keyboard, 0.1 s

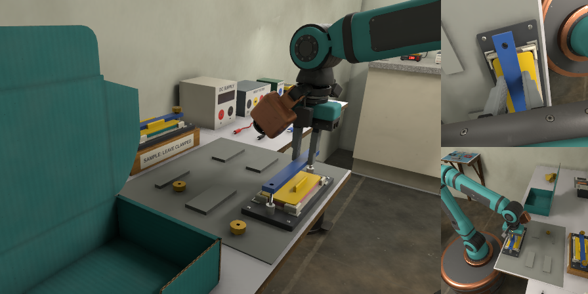R 187 284 689, 0 100 0, 83 0 -56, 24. Camera 1160, 1 36 93, 100 -3 0

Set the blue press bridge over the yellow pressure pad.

> f2 x11
